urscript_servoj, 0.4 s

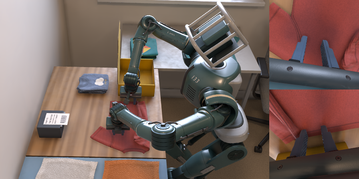R joints 116 12 -129 104 -72 68 -12, 408 -95 24, -1 -24 -97, 100 -2 0, 30. L joints 105 39 -119 101 -71 57 -38, 468 129 28, 1 -27 -96, -100 1 -1, 31. Torso joints 257. Base. Camera 432 1168 1220, -3 -75 -66, -100 1 3
servoj([2.0270, 0.2120, -2.2565, 1.8153, -1.2491, 1.1841, -0.2008]) # right
rq_move(186) # right
servoj([1.8390, 0.6811, -2.0697, 1.7541, -1.2475, 0.9903, -0.6668]) # left
rq_move(184) # left
set_torso([0.257])
set_base([0.000, 0.000, 0.0000])

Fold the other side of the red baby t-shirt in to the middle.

servoj([2.0259, 0.0238, -2.2619, 1.6477, -1.1808, 1.3969, -0.2180]) # right
rq_move(189) # right
servoj([1.8134, 0.6808, -2.0066, 1.6423, -1.1621, 1.0308, -0.7858]) # left
rq_move(191) # left
